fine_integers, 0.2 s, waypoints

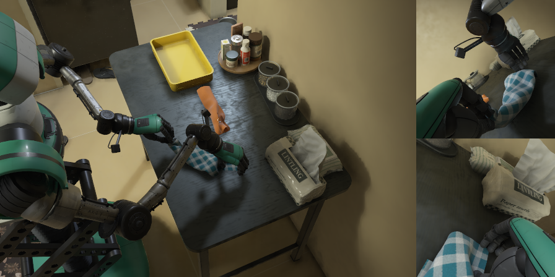R 605 -98 16, -1 -1 -100, 92 -39 0, 37, tips 15 20 124, 21 73 126, 4 73 125, -12 74 122, -28 75 109. L 432 50 62, 50 -11 -86, -83 21 -51, 0, tips 14 -40 125, 22 -53 126, 4 -52 126, -13 -47 121, -28 -49 109. Base. Camera 278 -775 1127, 21 58 -79, 93 -37 -2
60480,-9833,1565,26156,17372,-129,3747,1456,2016,12417,2088,7251,12561,392,7275,12524,-1250,7352,12151,-2777,7533,10925,43200,5047,6176,-16832,21618,-5868,0,1420,-4028,12535,2168,-5300,12629,439,-5223,12645,-1298,-4729,12119,-2801,-4933,10931,0,0,0

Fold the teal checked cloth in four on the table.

60007,-9755,1521,26091,17325,-28,2235,1503,2712,12422,2088,6273,12563,392,6444,12523,-1249,6520,12150,-2780,6704,10925,43297,4989,6213,-16788,21558,-5980,0,1639,-5854,11904,2034,-4205,12263,423,-4679,12374,-1294,-4754,12159,-2791,-4956,10929,-8,-52,-1
